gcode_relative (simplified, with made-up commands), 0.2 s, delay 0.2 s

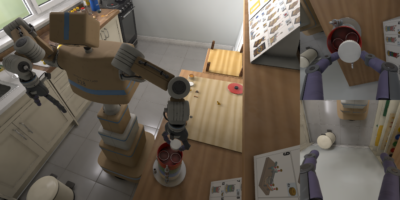R 344 -29 393, 0 0 -100, 0 100 0, 126, tips 0 -74 146, 0 74 147. L 314 550 294, 0 0 -100, 27 96 0, 40, tips 0 28 146, 0 -28 146. Base. Camera 652 604 957, -62 -27 -74, -33 94 -7

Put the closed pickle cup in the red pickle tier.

T1 G91 G1 X-0.6 Y0.1 Z0.2
T2 G91 G1 X-0.5 Y0.3 Z0.1 A-0.1 B0.1 C-11.5 S25.2
